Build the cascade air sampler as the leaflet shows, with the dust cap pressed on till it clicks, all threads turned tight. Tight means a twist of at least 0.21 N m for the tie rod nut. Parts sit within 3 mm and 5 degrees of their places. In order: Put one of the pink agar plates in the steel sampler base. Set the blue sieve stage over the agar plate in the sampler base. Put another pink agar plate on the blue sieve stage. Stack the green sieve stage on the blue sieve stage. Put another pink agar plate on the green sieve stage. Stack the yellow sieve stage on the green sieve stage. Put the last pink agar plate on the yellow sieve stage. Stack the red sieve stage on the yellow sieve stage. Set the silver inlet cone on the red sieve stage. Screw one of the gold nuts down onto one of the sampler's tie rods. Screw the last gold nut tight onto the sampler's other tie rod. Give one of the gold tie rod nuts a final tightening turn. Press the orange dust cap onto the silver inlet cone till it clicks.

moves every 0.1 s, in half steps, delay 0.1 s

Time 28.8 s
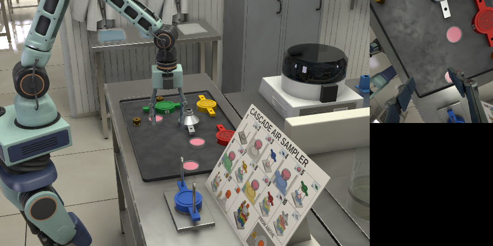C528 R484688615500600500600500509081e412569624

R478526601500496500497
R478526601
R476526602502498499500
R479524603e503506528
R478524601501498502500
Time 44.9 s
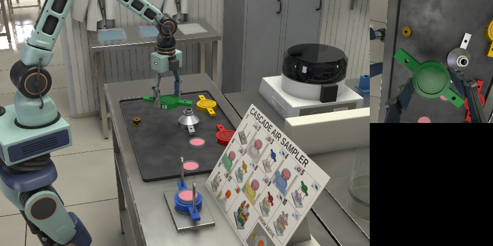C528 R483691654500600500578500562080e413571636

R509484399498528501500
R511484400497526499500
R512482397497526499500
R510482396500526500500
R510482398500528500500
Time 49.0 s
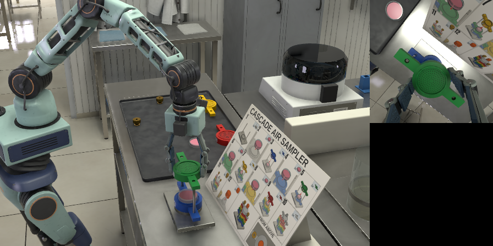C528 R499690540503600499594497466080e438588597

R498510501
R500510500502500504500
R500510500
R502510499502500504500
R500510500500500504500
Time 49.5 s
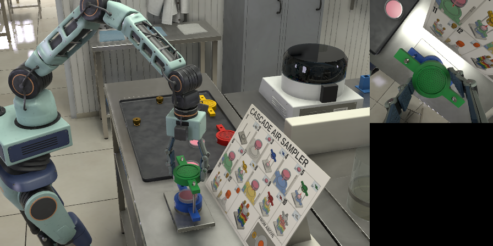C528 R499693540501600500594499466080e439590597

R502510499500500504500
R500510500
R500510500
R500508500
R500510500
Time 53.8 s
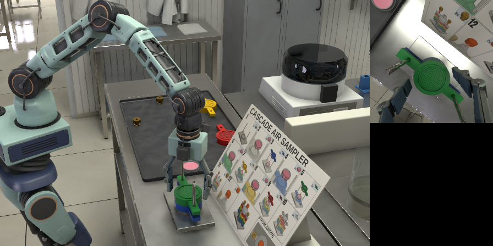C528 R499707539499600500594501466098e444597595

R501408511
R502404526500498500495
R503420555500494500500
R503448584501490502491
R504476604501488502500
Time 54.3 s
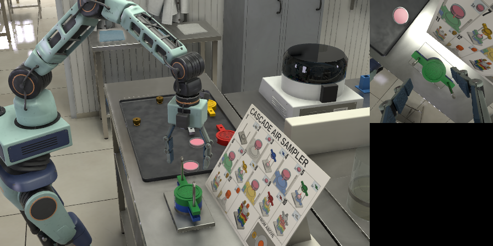C528 R499683545500600500595500468093e437586601

R505496605500486500493
R505510605500486500500
R505520605500486500497
R504538599500488500500
R503556589503488501500
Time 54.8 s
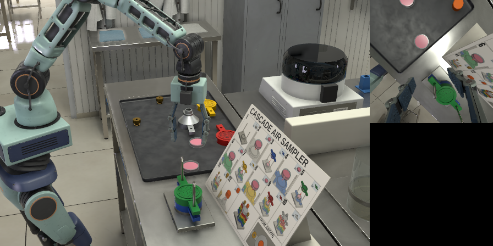C528 R501682574500600499598500480078e430579614

R504572572503486501500
R503586559500486500500
R501590545500488500500
R500586531502490499500
R500568518
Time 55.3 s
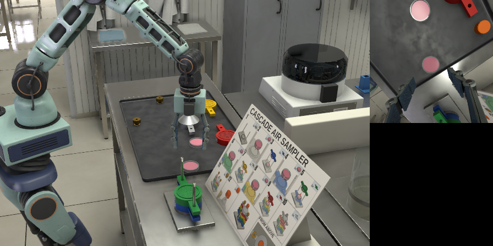C528 R502703594499600499600501492078e435584622

R499548507
R501526502499500498500
hold
R500500500
hold
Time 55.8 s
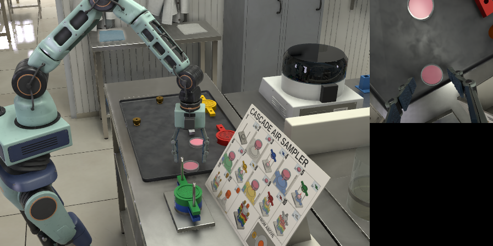C528 R502715596500600500600500494078e440588622

hold
R500508500
R502520499
R501524497
R501520497
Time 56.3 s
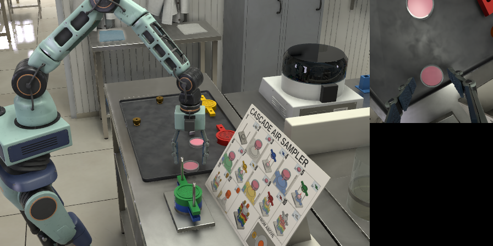C528 R502718596500600500600500494078e441589622

R500512500
hold
R500500500
hold
R500500500500500500475
hold
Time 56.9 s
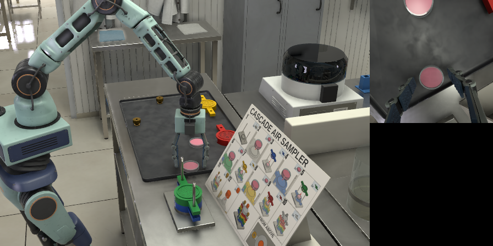C528 R502720596500600500600500494078e442591622

hold
hold
hold
R500488500
R500468500500500500496
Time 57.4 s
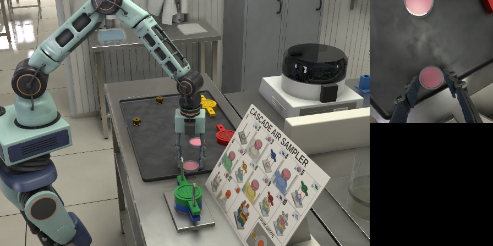C528 R502720596500600500600500494056e442591622

R500442496500498500500
R501422488500496500500
R501408475500492500500
R500406464501486502500
R497410450501484502500
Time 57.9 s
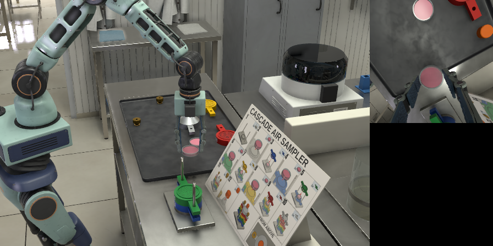C528 R502700592500600500600500499056e434583621

R497418437500484500500
R498430422500484500500
R497448411500484500500
R499466402500484500500
R496480396500484500500
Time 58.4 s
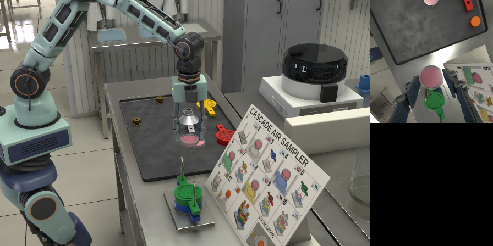C528 R501681572500600500599500515056e429578612

R495494395500486500500
R496504392500490500500
R496528405
R498556422
R499572449
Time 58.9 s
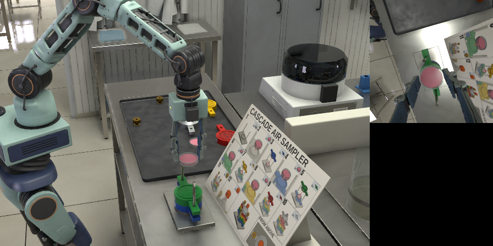C528 R500683544499600501597500524056e434585598

R500574478
R500562496
R500540500
R500520500
R498508501
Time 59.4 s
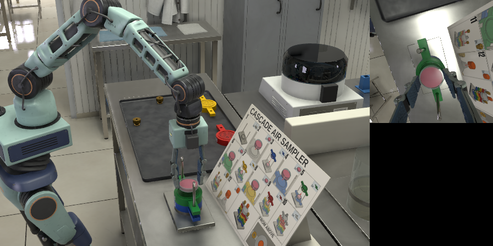C528 R499699539500600500597500524056e440592592

hold
hold
hold
R500502500
R500506500
R499508503
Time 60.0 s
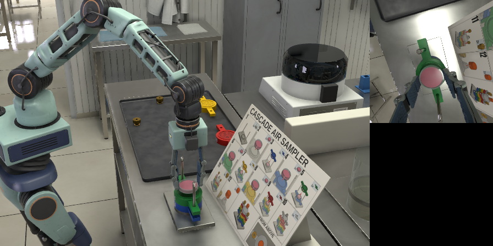C528 R499700539500600500597500524056e440592592

R498508501
R500508500
R500508500
R500508500
R500508500
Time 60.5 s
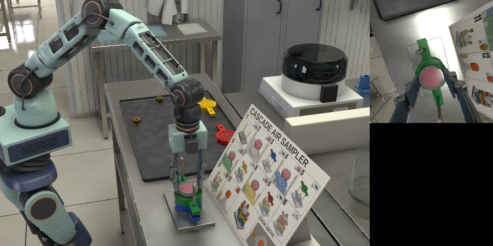C528 R499702540500600500597500524056e441593592

R500506500
hold
hold
R500500500500500500514
hold
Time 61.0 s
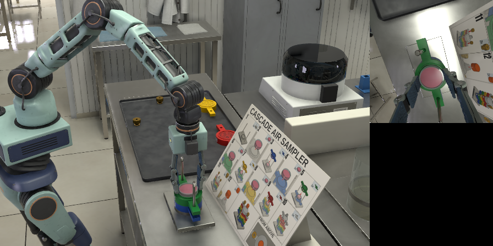C528 R499703540500600500597500524056e441594592

hold
hold
R500496500
R500478500
R500454500
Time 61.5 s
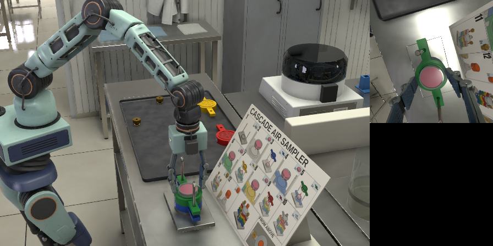C528 R499702540500600500597500524070e441593592

R500428504
R503416519
R507422548500498500500
R510440576500498500505
R511466596500498500500
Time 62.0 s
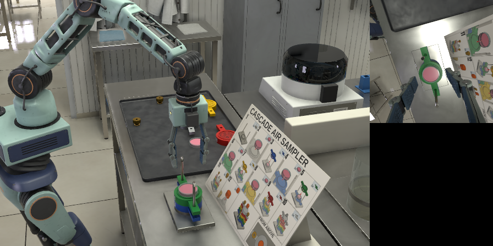C528 R500683547500600500597500524070e435586597

R512488606501496502508
R513500608501496502500
R514504610500496500504
R512506606
R512508606501498502503
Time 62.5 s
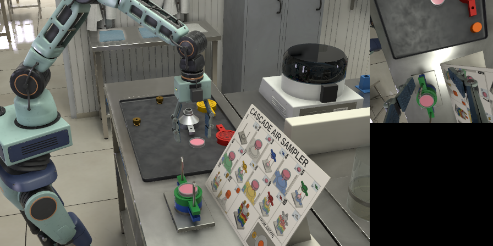C528 R504681576500600500596500527082e430579611

R514510605501496502500
R514514610500496500504
R514514610500496500500
R515516607500496500503
R515518607
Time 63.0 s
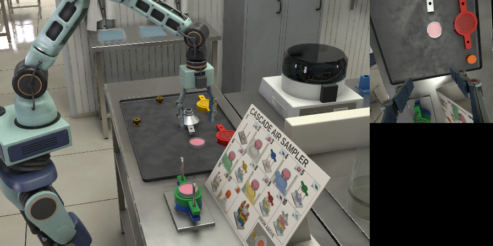C528 R508684606500600499595500530091e429579623

R512516606502498499504
R512516606502496499500
R514516605500496500503
R514516605
R513518608503496501504
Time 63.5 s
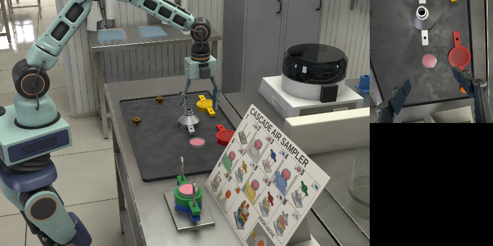C528 R512689635500600499594500533100e431583634

R513516608502496499500
R514516605
R513516608500496500500
R514518605
R515518607502496499500
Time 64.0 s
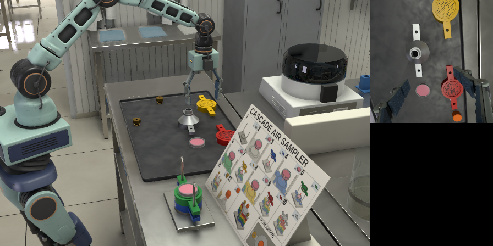C528 R516693665500600499593501536104e435591647

R514518605
R514520605502498499500
R515526603502496499500
R515534603
R514544592502498499500
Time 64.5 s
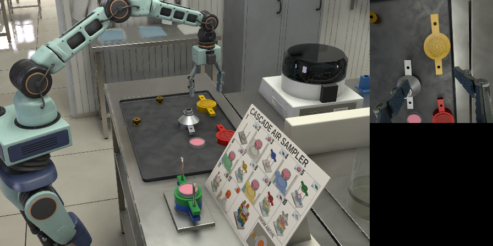C528 R520699694500600500592501539104e440608659

R511560573502496499500
R507566548
R506556524
R502538508
R503518501
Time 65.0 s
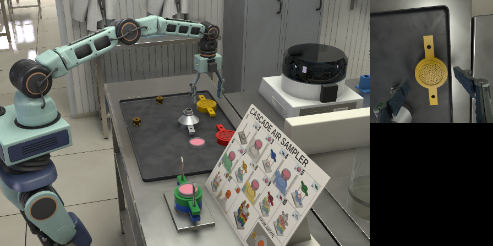C528 R521714709500600500591500540104e446630666

hold
hold
hold
R497504504
R496510506
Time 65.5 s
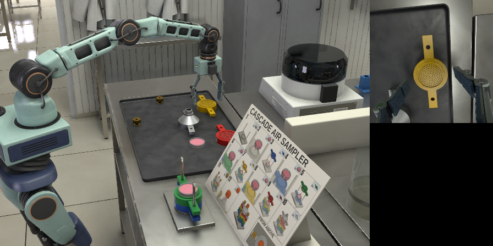C528 R521716709500600500592500540104e446630666

R496512506
R499512503500498500500
hold
hold
hold
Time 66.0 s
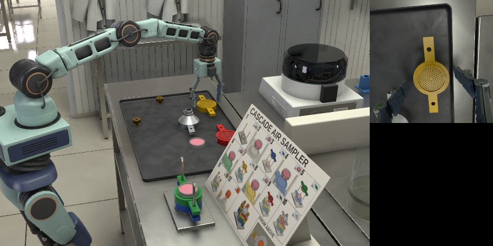C528 R521718710500600500591500541104e446632667

R500500500500500500464
hold
hold
hold
hold
hold
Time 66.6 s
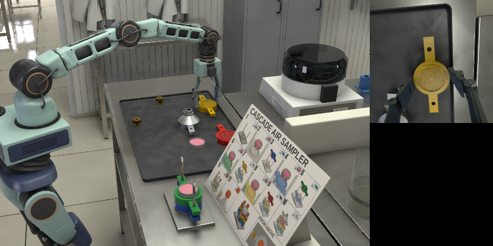C528 R521718710500600500591500541080e446632667

R500498500
R500482500
R500460500
R500432496
R498414487
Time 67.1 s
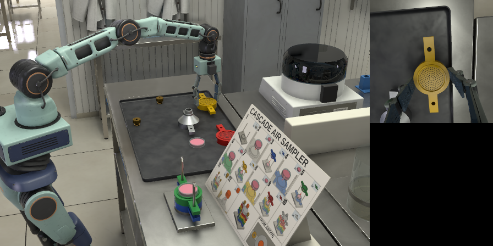C528 R521714710500600500591500541080e446630667

R492414462
R485426436
R480446413
R477466399
R475478394
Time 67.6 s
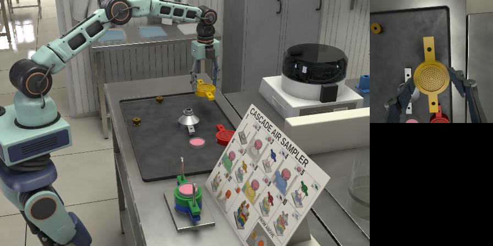C528 R518695697500600501591499541080e439608661

R475480398
R476482397
R476484397
R478484396498500501500
R477482395
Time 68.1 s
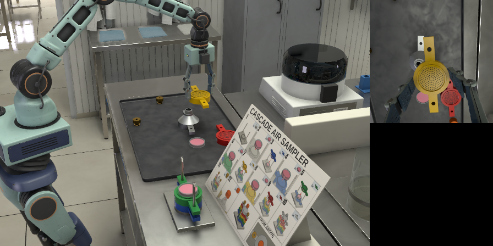C528 R512690668500600501591499541080e431589648

R476482397
R476482397
R477482395
R478482396
R477484395
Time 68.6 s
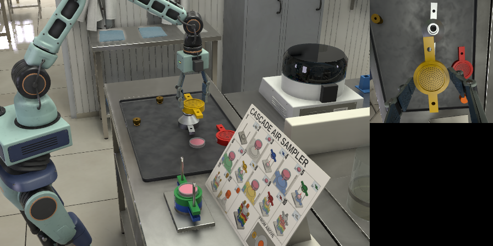C528 R505685639500600500591500541080e425578635

R476484397
R479482394
R482482395
R484484394500498500500
R485486393
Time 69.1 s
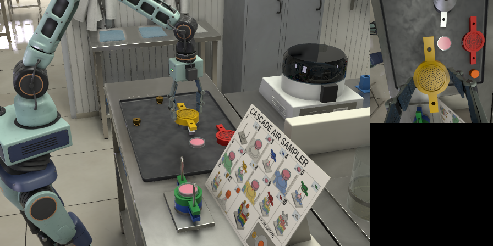C528 R499681610500600500591500541080e420573624

R486488395
R491490395
R492492392
R494494393
R494498393
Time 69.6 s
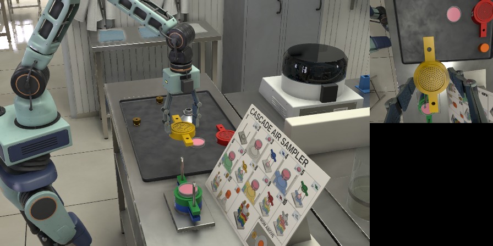C528 R495678580500600501591500542080e422573614

R497500394
R499500393
R497500394
R497502407
R499504424
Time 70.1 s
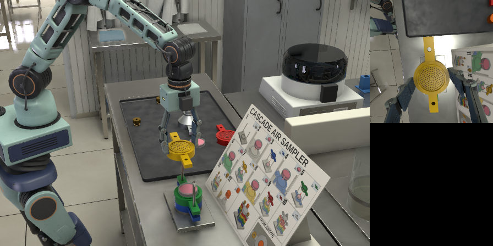C528 R494678551500600501591500542080e428579602

R499510451
R499514471
R501508488
hold
R500498500
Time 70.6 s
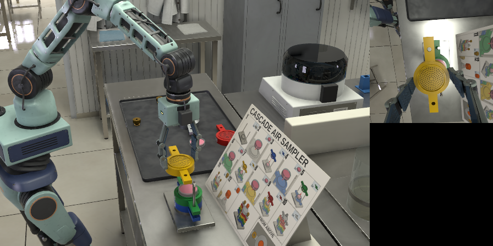C528 R494680538500600500591500542080e432584595

hold
R501500502
R512502505499500498500
R522504509500500496500
R524508508499500494500
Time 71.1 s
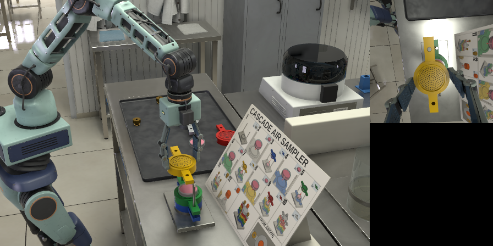C528 R495681539501600500591499542080e432584595

R518510504
R511506503
hold
hold
hold
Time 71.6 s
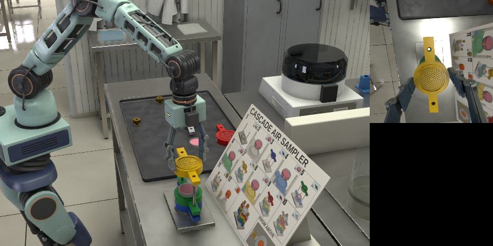C528 R499683540503600499591498542080e434585595

hold
hold
R497504499
R497508499
R500510500
R500508500
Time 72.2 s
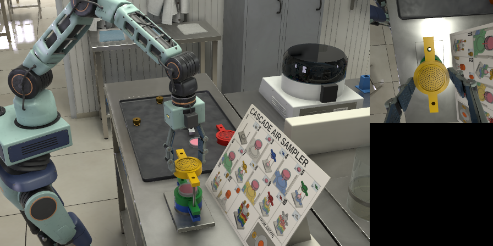C528 R499684540503600499591497542080e434585595

R498508501
R497510499
R499510498
R499510498500500500500
R498510501
